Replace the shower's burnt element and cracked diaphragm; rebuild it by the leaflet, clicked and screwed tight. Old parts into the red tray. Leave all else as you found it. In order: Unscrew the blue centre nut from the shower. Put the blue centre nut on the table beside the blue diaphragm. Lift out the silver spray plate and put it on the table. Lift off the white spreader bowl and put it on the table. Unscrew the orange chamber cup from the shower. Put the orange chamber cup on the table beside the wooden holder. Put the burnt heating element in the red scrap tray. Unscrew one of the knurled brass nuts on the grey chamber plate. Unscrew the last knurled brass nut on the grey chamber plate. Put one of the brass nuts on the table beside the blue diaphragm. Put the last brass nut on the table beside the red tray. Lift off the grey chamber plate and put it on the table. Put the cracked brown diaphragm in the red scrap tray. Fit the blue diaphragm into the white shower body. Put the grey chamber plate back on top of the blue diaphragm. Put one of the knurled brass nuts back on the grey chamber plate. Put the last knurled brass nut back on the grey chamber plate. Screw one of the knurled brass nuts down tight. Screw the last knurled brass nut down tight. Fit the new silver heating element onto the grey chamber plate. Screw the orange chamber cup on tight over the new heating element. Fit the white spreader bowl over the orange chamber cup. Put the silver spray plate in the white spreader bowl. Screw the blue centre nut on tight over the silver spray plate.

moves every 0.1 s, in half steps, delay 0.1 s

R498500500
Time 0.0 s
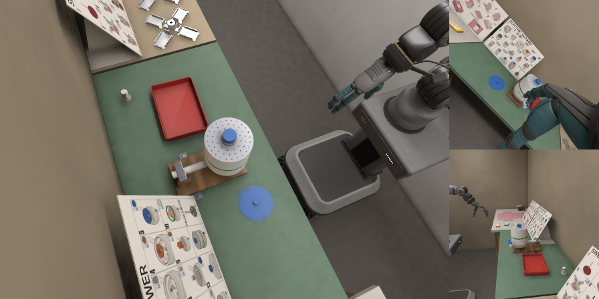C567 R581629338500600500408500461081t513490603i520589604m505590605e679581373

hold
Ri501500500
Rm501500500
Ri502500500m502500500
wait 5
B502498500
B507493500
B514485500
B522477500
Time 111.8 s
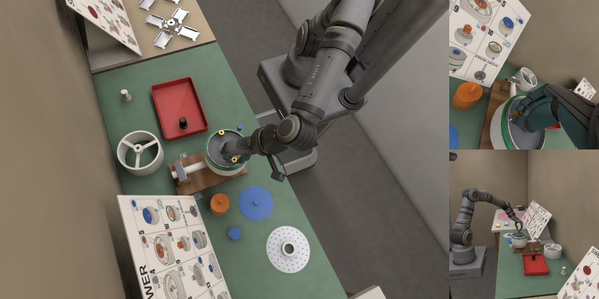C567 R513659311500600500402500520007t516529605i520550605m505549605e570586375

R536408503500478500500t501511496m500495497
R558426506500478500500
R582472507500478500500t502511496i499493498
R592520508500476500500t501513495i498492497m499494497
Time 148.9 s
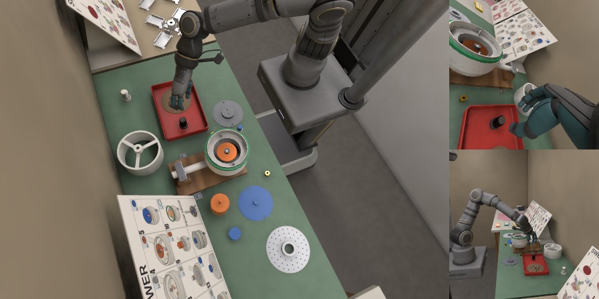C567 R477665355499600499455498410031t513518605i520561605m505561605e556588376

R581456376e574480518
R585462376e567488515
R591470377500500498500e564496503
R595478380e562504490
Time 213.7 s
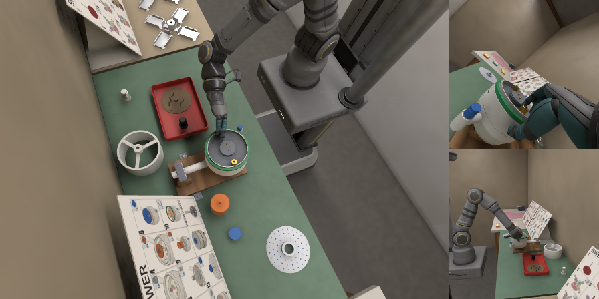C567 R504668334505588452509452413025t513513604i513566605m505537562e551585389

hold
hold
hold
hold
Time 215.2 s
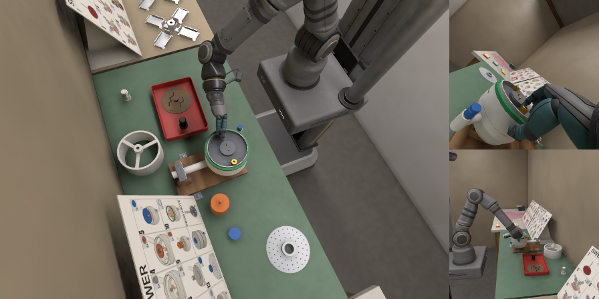C567 R504668334505588452509452413025t513513604i513566605m505537562e551585389

R480498515
R480500528
R487500535
R503498537
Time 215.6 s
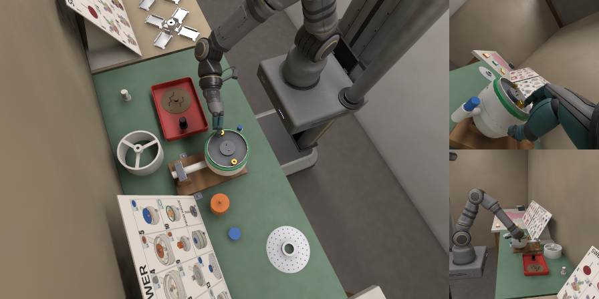C567 R501668337505588452509452413027t513513604i512568605m505537562e549585389

R516496530
R528496514i502495500
R533496496i503495500
R528500475
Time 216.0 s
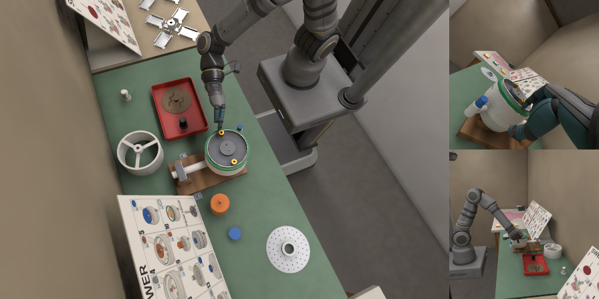C567 R503667342505588452508452413025t513513604i512564605m505537562e551584392

R511502465i501500500
R497504463i500504501
R482504469i499505501
R471502488i499506500
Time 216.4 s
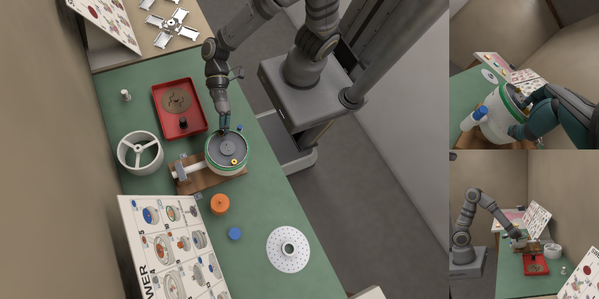C567 R506668336505588452509452413024t513513605i514563605m505537562e552584391

R471500506i499503500
R478500525i499501500
R489498535
R503498537i500498500
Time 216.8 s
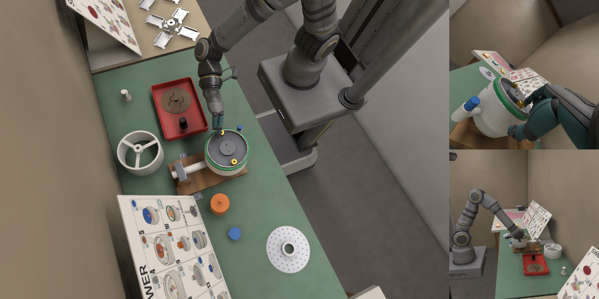C567 R501668337505588452509452413027t513513605i512569606m505537562e549585390

R516496530i501495500
R526496516i502494500
R533496496i503494500
R530500476
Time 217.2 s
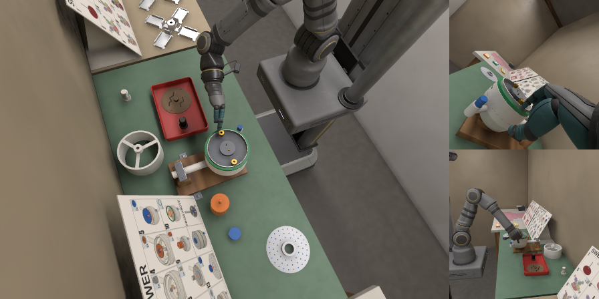C567 R503667342505588452508452413025t513513604i512565605m505537562e551584392

R513502463
R497504463i500503500
R482504469i499505500
R471502488i499507500e487510480
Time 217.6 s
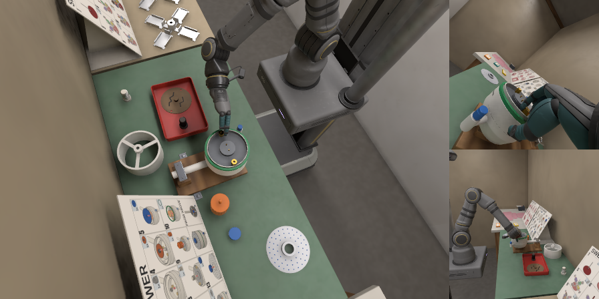C567 R506668336506588452509452413023t513513605i514561605m505537562e552584391

R469500506i499505500
R478500525i499502500
R487498535
R503498537i500498500
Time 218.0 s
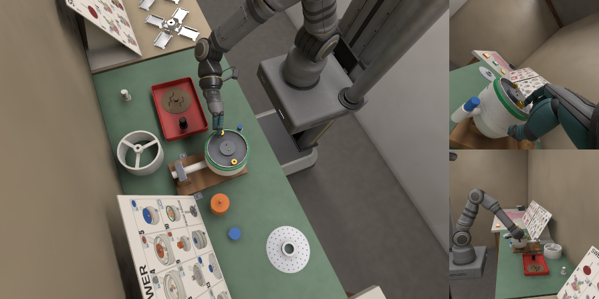C567 R501668337505588452509452413027t513513605i512569605m505537562e549586389

R516496530i501496500
R528496514500500500500i502494500
R533496496
R530500476i502497501
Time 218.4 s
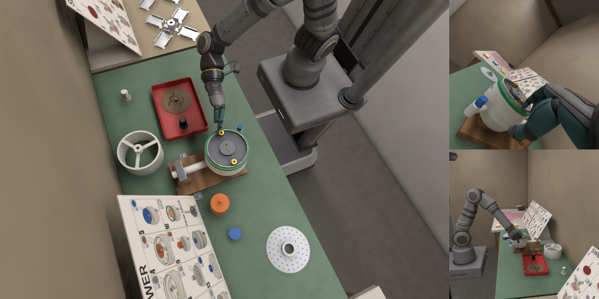C567 R502667342505588452508452413026t513513604i511566605m505537562e551584391

R513502463
R495504463i500504501
R480504469i499506500
R471502488i499507500
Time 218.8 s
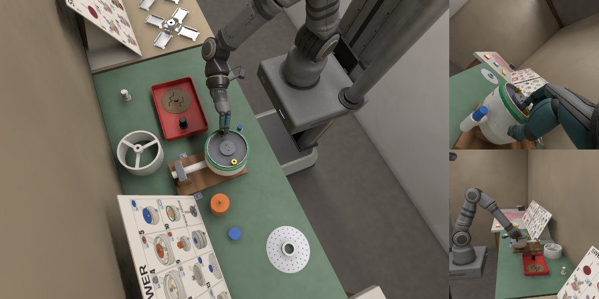C567 R506668336505588452509452413023t513513605i514561606m505537562e552584391

R471500506
R478500525i500501500
R487498535i500499500
R503498535
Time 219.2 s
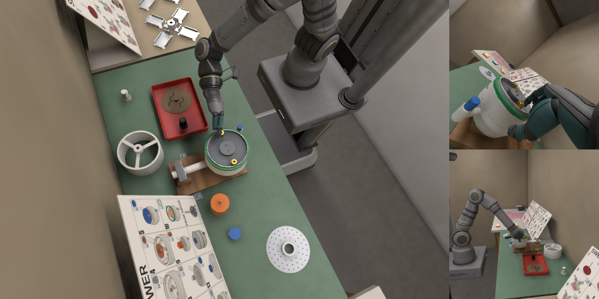C567 R501668337505588452509452413027t513513605i513569606m505537562e550585389

R516496530i500495500
R528496514i501494500
R533496496i502494500
R530500476i502496500
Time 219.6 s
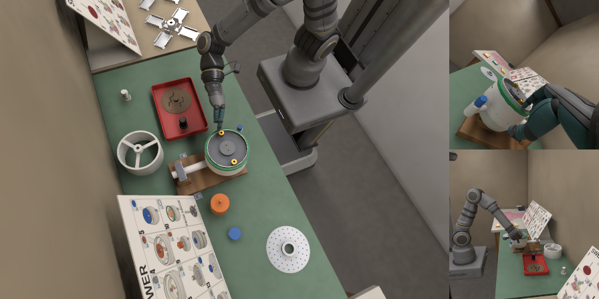C567 R503667342505588452508452413025t513513604i511565605m505537562e551584391

R513502463
R497504463i501503500
R482506467i500507501
R472504486i499508501
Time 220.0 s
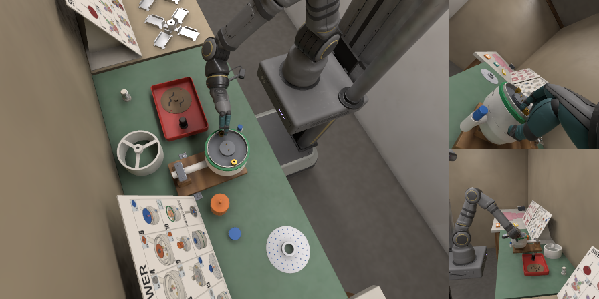C567 R506668336505588452509452413022t513513605i514560605m505537562e552584391

R469500506i499506500
R476498525i499502500
R487496535i499500500
R503498537
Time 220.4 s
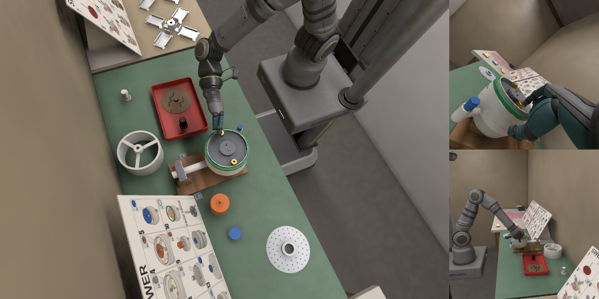C567 R501668337505588452509452413027t513513605i513569605m505537562e549585389

R516496530i501496500
R528496514i502495500
R533496494i503495500
R530500476i502497500
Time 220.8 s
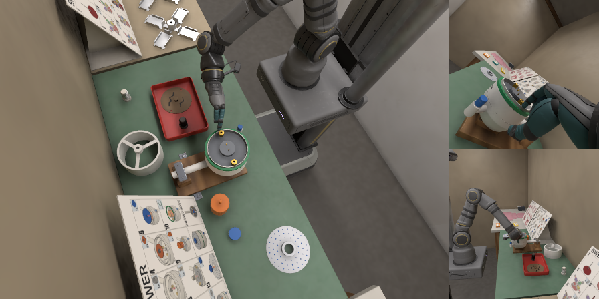C567 R503667342505588452508452413025t513513604i512565605m505537562e551584392

R513502463
R495504463i500503500
R482506467i500505500
R482504481i499506500
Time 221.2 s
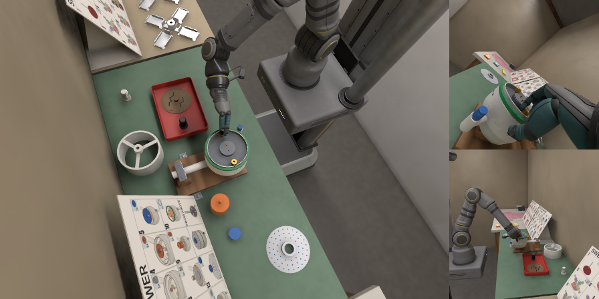C567 R506668336505588452509452413023t513513605i514561605m505537562e552584391

R489502490i499505500
Ri499502500
hold
Ri500499500
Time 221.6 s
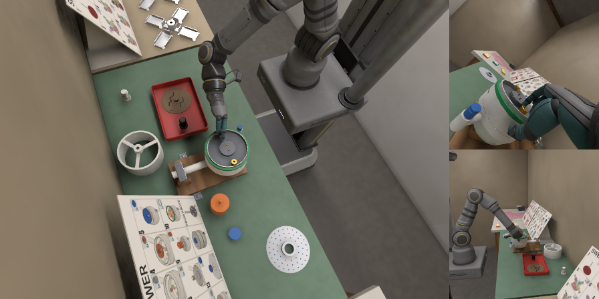C567 R504668334505588452509452413026t513513605i513566605m505537562e551585389

hold
hold
hold
hold
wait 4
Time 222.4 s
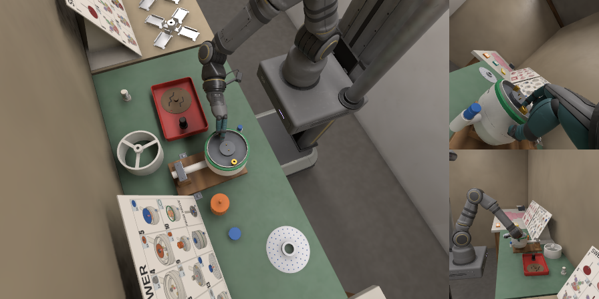C567 R504668334505588452509452413025t513513604i513566605m505537562e551585390

hold
hold
hold
hold
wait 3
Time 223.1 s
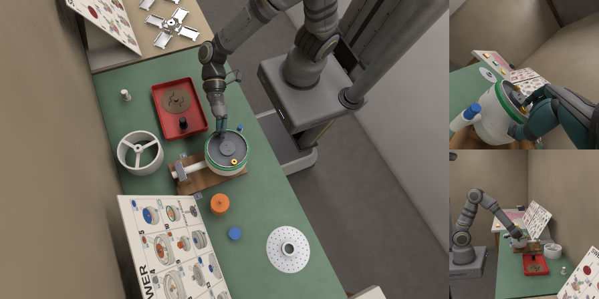C567 R504668334505588452509452413025t513513604i513566605m505537562e551585390

hold
hold
hold
hold
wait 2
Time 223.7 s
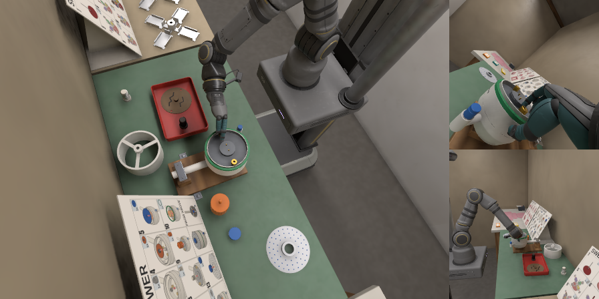C567 R504668334505588452509452413025t513513604i513566605m505537562e551585390

hold
hold
hold
hold
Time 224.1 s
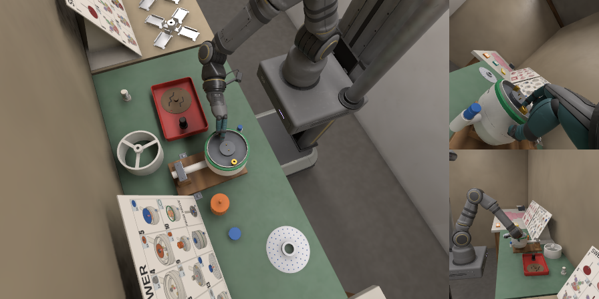C567 R504668334505588452509452413025t513513604i513566605m505537562e551585390

hold
R498498502
R495498505
R491498509
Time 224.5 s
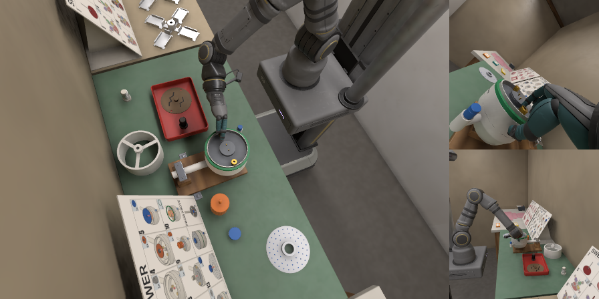C567 R504668334505588452509452413025t513513604i513566605m505537562e551585390

R488500511
R488500511
R488500511
R492498513
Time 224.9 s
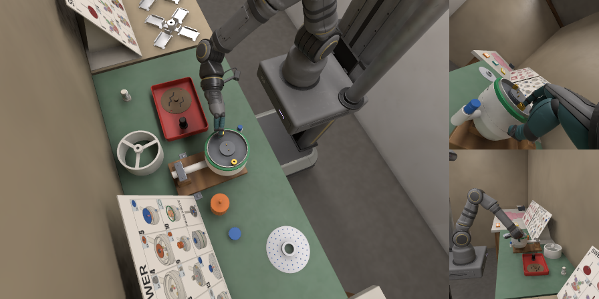C567 R502668336505588452509452413026t513513604i513567605m505537562e550585389

R494498515
R498498516i500498501
R498498516i500496501
R500498516i500494500
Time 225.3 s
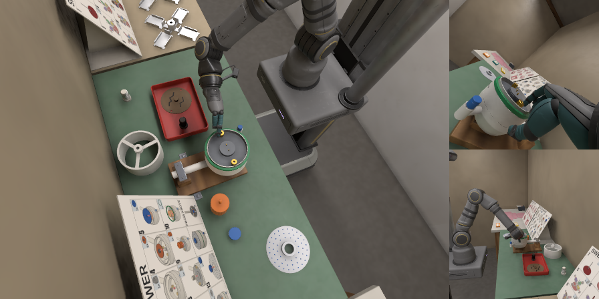C567 R501668338505588452509452413028t513513604i512570605m505537562e549585390

R502498516i501492500
R506498515i502491499
R510496513i502491499
R513498512i502493499
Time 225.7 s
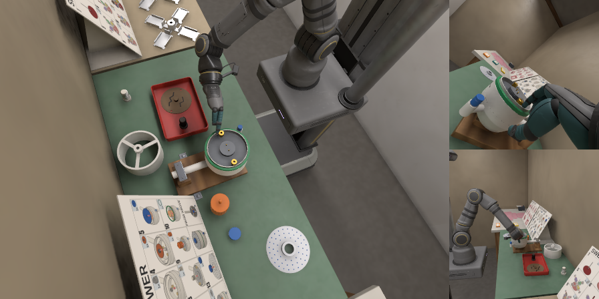C567 R501668340505588452508452413026t513513604i511567605m505537562e550585391

R515498508
R516500502i502497500
R512498498i501500501
R511500495i500501501
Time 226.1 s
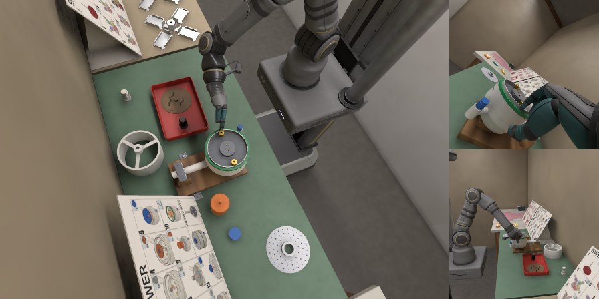C567 R504667341505588452509452413024t513513605i513562605m505537562e551584392

R511500493i500502500
R507500491i500503500
R506500489
R502500486i499504500
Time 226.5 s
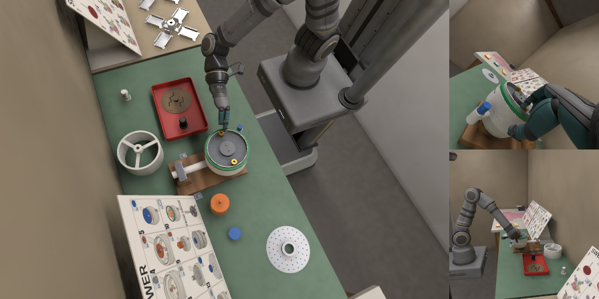C567 R506667340505588452509452413023t513513605i514562605m505537562e552584392

R500502484i499506500
R498502484
R496502485i499507501
R492502487
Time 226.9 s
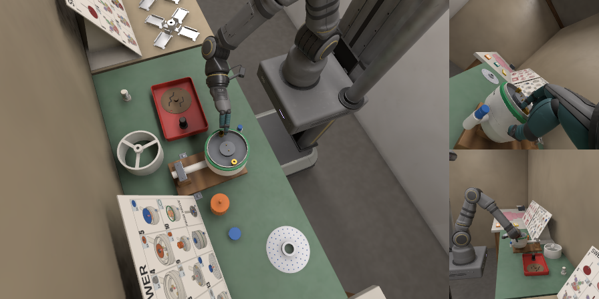C567 R506668338505588452509452413024t513513605i514564605m505537562e552584392

R489502488i498505500
R489500490i499500500
R489500492i500498500
R488500496i501497500
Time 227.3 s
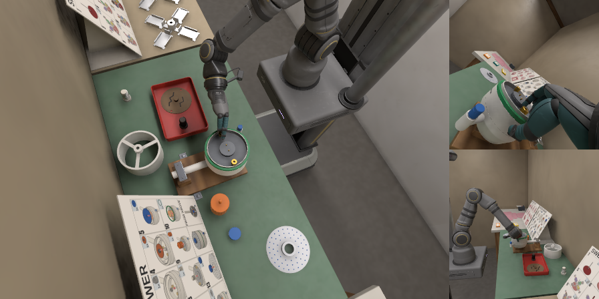C567 R505668336505588452509452413027t513513604i512569606m505537562e551584391

R488500502
R487500506
R487500510
R488500511
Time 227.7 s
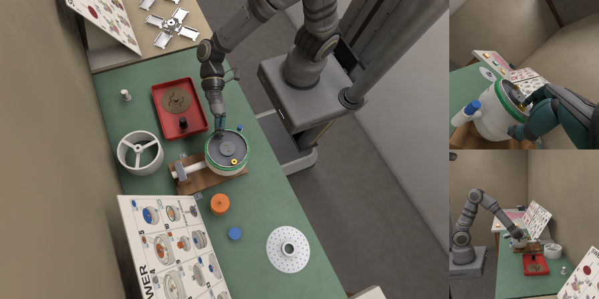C567 R503668336505588452509452413026t513513604i513567606m505537562e550585390

R492498513i500498500
R496498514
R498498516
R498498516i500495499
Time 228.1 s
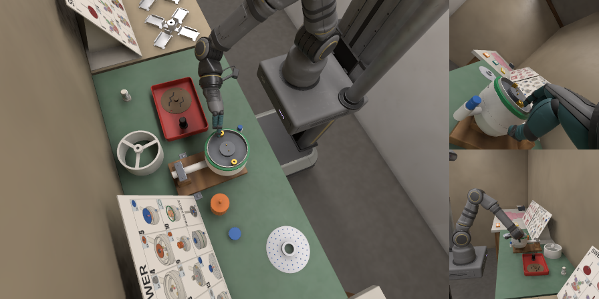C567 R501668337505588452509452413027t513513604i512569606m505537562e549585390

R500498516
R504498517i501493499
R508498515i502493500
R513496512
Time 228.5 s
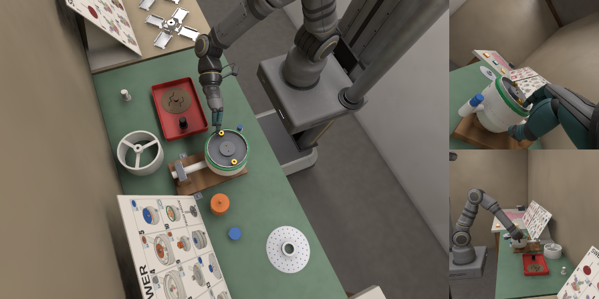C567 R501668340505588452508452413026t513513604i511567605m505537562e549585391

R513496510i502496500
R515498506
R514498502i501500500
R511500495i500501500
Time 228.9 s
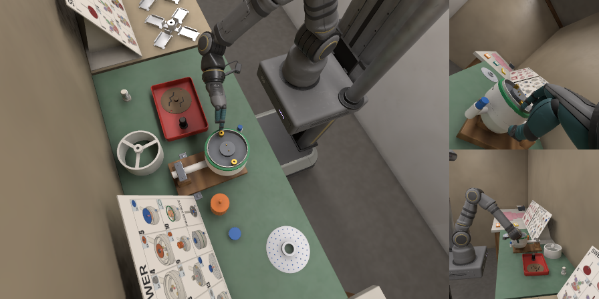C567 R503667342505588452509452413024t513513605i513562605m505537562e551584392

R511500493i500502501
R509500493i500503500
R507500491
R504500486i499504500
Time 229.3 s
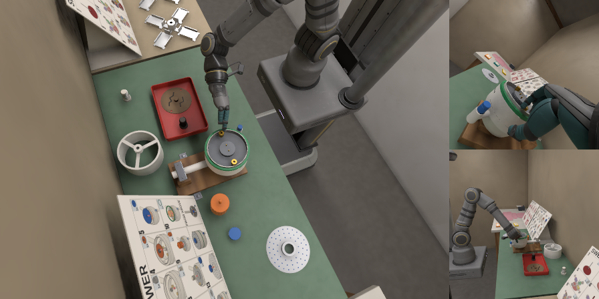C567 R505667341505588452509452413024t513513605i513562605m505537562e552584392

R502502484i499505501
R500502484i499507501
R498504482i499509501
R494502483i498510501
